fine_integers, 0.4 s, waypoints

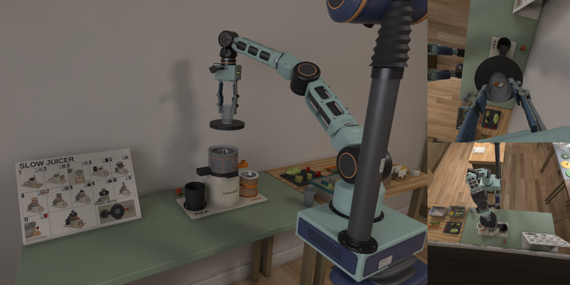R 611 114 1177, 0 0 -100, 89 46 0, 54. Base. Camera -467 737 1401, 85 -44 -29, -46 -89 1
61077,11446,117710,16311,26817,-49,5364,0,0,0

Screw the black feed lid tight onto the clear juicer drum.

61356,12872,110138,13825,28255,48,3574,-12,4,-3
